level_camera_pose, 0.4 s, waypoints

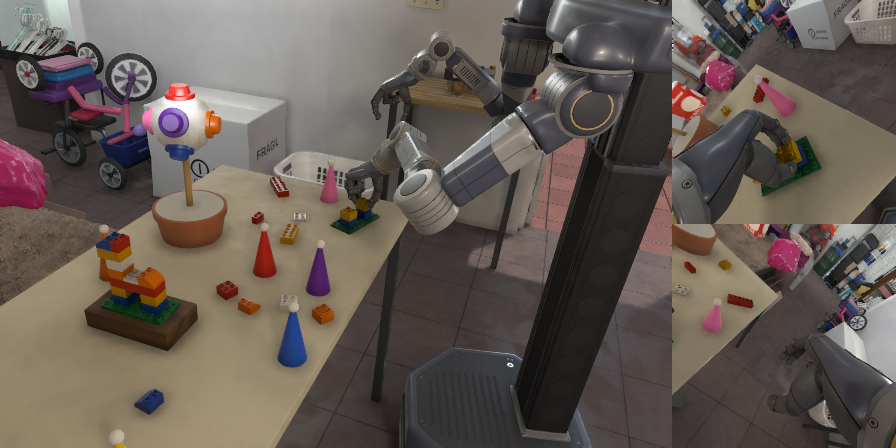R 183 470 1486, 0 100 0, -96 0 28, 57, tips 15 11 124, 24 82 125, 7 82 125, -10 40 66, -22 39 59. L 107 623 1239, 0 100 2, 78 1 -62, 26, tips 15 -25 124, 24 -66 125, 6 -67 125, -10 -42 57, -22 -41 51. Base. Camera 1422, 3 49 87, 100 -5 0
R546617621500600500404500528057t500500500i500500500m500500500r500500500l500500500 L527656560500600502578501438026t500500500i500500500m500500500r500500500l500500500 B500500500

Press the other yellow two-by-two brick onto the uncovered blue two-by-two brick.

R546617621500600500404500528056l500500499 L527656560500600502578501438012t502479494i498512496m499509497r501501501l501501500
